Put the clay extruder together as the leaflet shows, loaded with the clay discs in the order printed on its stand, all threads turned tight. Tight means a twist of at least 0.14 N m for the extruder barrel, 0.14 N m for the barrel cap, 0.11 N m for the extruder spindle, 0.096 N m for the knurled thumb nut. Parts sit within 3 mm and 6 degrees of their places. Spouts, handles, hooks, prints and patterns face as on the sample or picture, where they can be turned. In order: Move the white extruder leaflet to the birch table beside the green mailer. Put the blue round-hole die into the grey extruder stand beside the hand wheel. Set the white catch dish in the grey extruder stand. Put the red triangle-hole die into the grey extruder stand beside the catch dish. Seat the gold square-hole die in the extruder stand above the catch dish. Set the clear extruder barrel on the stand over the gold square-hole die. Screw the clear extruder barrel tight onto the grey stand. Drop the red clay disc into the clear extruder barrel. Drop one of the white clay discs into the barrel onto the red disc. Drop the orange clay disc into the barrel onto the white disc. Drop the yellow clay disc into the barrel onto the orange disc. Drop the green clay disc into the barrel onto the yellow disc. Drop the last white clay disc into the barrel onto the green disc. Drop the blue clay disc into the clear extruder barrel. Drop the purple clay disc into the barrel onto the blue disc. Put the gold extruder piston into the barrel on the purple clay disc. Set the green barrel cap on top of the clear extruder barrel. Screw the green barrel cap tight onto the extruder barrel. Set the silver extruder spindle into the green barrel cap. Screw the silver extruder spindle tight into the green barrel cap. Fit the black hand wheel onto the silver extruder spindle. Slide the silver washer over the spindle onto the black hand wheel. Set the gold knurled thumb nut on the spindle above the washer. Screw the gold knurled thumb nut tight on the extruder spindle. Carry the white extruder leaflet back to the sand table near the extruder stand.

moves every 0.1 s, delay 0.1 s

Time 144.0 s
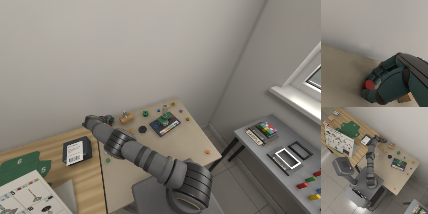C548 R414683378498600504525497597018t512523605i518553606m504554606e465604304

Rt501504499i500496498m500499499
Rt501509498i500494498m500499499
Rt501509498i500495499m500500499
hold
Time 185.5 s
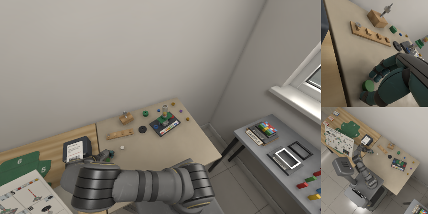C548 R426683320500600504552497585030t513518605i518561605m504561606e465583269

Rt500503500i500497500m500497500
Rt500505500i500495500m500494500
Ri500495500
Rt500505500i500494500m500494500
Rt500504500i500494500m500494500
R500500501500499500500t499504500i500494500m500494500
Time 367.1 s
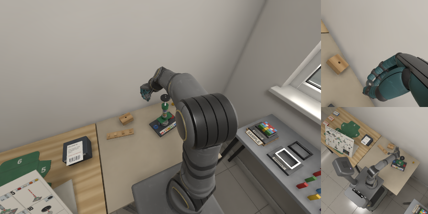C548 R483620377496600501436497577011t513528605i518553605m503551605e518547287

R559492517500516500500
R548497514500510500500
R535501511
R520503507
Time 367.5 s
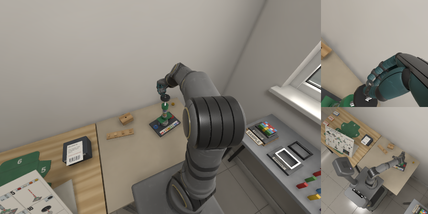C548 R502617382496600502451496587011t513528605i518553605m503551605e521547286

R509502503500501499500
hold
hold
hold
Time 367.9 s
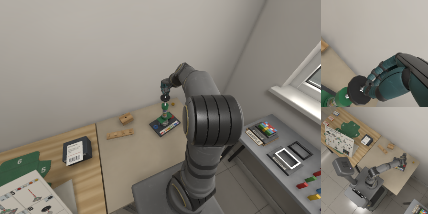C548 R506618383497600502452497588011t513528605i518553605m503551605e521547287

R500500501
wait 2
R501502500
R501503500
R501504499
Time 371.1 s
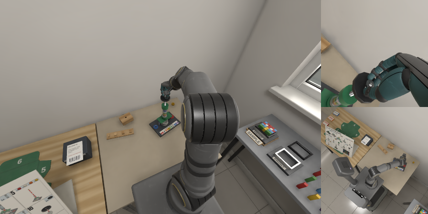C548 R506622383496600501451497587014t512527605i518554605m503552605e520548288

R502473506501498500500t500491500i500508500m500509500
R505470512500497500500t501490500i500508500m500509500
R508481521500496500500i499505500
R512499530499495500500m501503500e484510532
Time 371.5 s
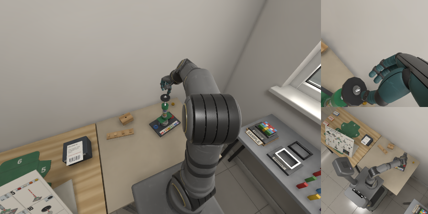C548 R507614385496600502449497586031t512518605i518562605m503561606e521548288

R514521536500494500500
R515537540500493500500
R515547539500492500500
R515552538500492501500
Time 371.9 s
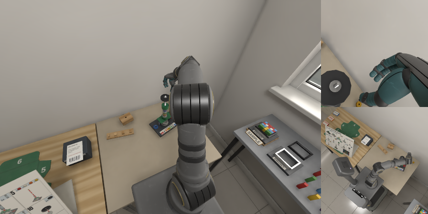C548 R511620397497600500443498582034t513516605i517563605m504563606e516552301

R515554535501492501500
R514556534501492501500
R514557532501492500500
R513557532501492500500
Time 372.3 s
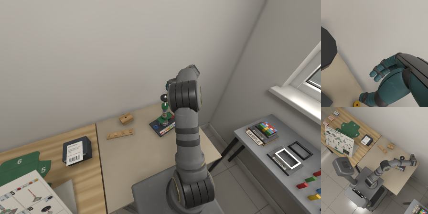C548 R516639409496600500435497576034t513516605i517563605m504563606e516564319

R512557531501492500500
R512557530501492500500
R512556529500493500500
R511553527500494500500
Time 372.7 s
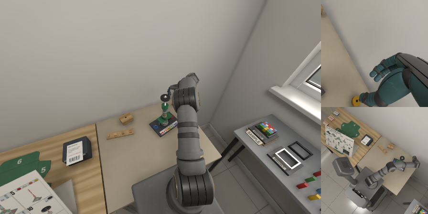C548 R520658420496600500428497569034t513516605i517563605m504563606e521581333

R508544521
R506532515501498500500
R503518508
hold
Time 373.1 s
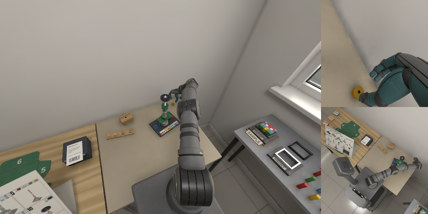C548 R523673426496600499425498566034t513516605i517563605m504563606e528602339

hold
R500500501
hold
hold
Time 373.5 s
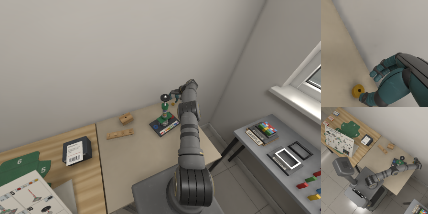C548 R523674427496600500425497566034t513516605i517563605m504563606e529605340

hold
R500504500
R500510500
R500518500
R500523500
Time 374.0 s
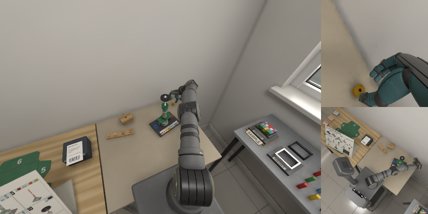C548 R523675427496600500425497566034t513516605i517563605m504563606e529606340

R500522500
R500518500
hold
hold
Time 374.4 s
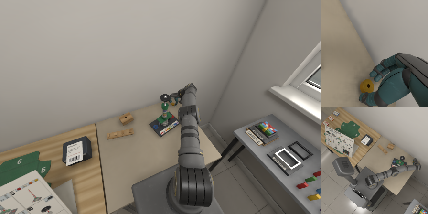C548 R523682427496600500425497566034t513516605i517563605m504563606e530612340

R500501500
hold
hold
Rt500507500i500495500m500494500
hold
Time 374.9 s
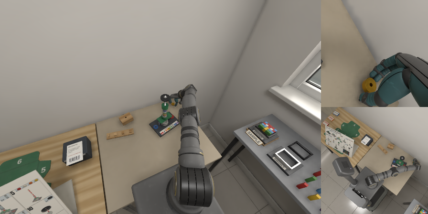C548 R523684427496600500425497566034t513516605i517563605m504563606e530614340

Rt500507500i500495500m500494500
Rt500506500i500495500m500494500
Rt500505500i500495500m500494500
Rt500502500i500499500m500499500
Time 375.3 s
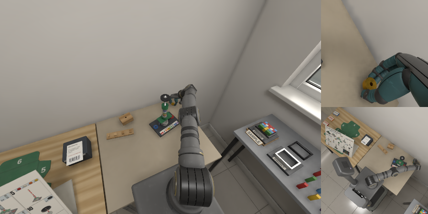C548 R523683427496600500425497566021t513522605i517557606m504555606e530613340

R500500499500499500500t500507498i500497499m500499499
R500499499t501513496i500494498m500497498
R500491499t501516495i500491497m500495497
R500480500t501514496
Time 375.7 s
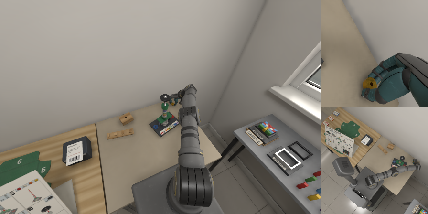C548 R523683427496600500424497565019t513524605i518556605m504555606e530613340

R499464499500498500500t501514496i499491498m500493498
R499451498500495500500e495470498
R498441496500492500500e494469496
R497437493500490500500
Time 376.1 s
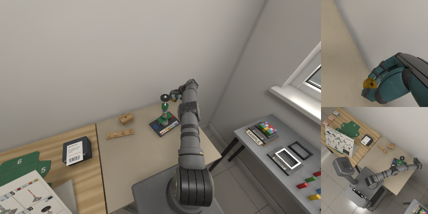C548 R523671427496600500422497563018t513524605i517555605m503555606e529606340

R496435490500490500500
R495435486500489500500
R493436483500489501500
R492438479499489501500
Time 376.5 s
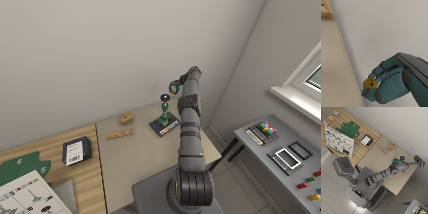C548 R522649423496600500415497553018t513524605i517555606m503555606e528594338

R490441474499489500500
R488443469500489500500
R485448463500488500500
R483452458500488500500
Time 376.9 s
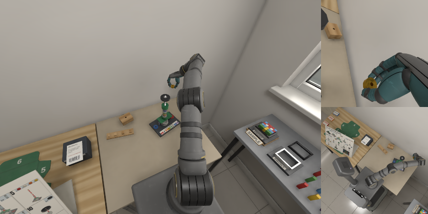C548 R518629414496600499409497541018t513524605i517555606m503555606e525581332

R481460452499488500500e483456465
R479468448499489500500
R479479445499490500500
R479488446499491500500
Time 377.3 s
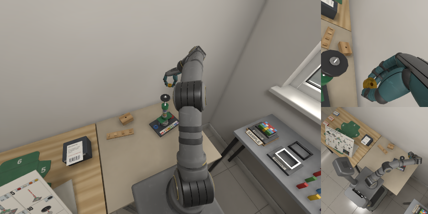C548 R512616398496600499404497529018t513524605i517555606m503555606e520565321

R483499456
R488506469
R493507483
R497504493500499500500
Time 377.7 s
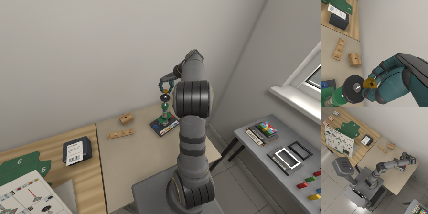C548 R506616384496600498403497523018t513524605i517555606m503555606e518555308

hold
hold
hold
R501501500499499500500t500514496i500491497
R502502500498497501500
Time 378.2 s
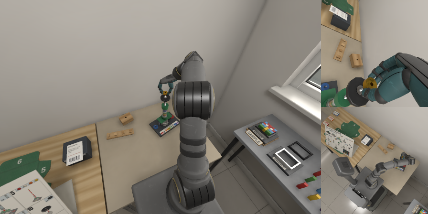C548 R506616383496600499403497522018t513524605i517555606m503555606e518555306

R502503501
R501504501499498501500
R501504501
R500505500
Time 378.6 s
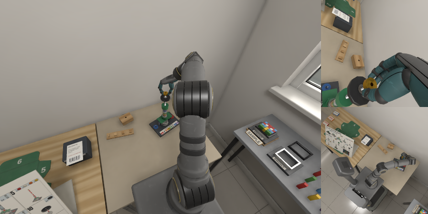C548 R506617383495600497402496519018t512524605i518555605m503555606e518555308

R500504500
R500503500
R500503500
R500503500
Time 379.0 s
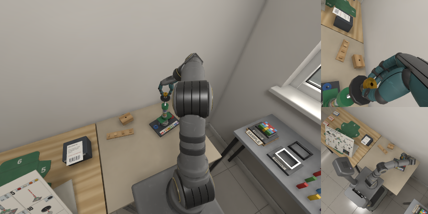C548 R506619383495600497402496519018t512524605i518555605m503555606e518556308

R500504500
R500504500
hold
R501502501
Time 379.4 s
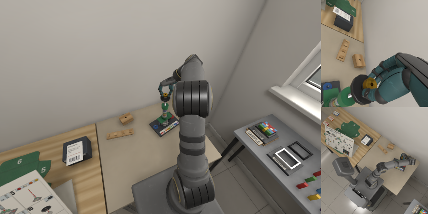C548 R506620383495600497402496519018t512524605i518555605m503555606e518556309

hold
hold
hold
R500500500500511500500t501520493i499487496m501492496
R500500500500523500500t502522492m501491496
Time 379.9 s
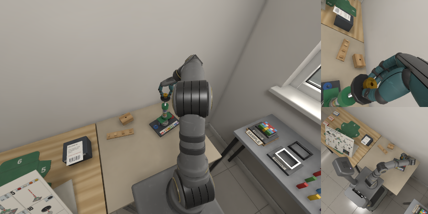C548 R506620383495600497402496520018t512524605i518555605m503555606e518556309

R500500499500541500500i499486495
R500500500500554500500
R500500499500560500500
R500501499500560499500
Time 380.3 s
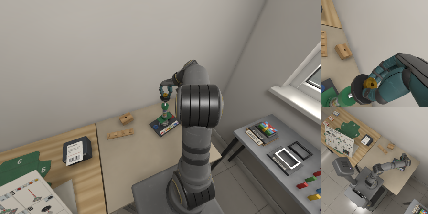C548 R506620383495600499423496563017t512525605i517555605m504555605e519551299

R500501500500554500500
R500500500501547500500
R499500501501541500500
R499500501501538500500
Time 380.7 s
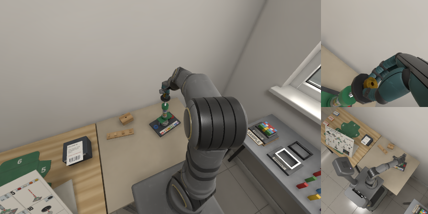C548 R506621383495600502474497597017t512525604i517555605m504555605e522547285

R499500501500538500500
R499500501500539500500
R500500501500541499500
R500500502501549498500
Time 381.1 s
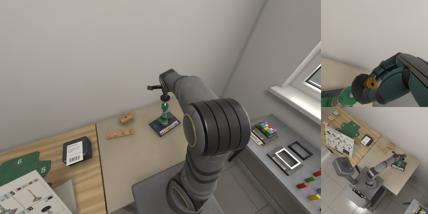C548 R505621383495600503518497598017t512525604i517555605m504555605e521547283

R500500502501557498500
R500500502501564498500
R500500502500567498500
R500500502500568499500
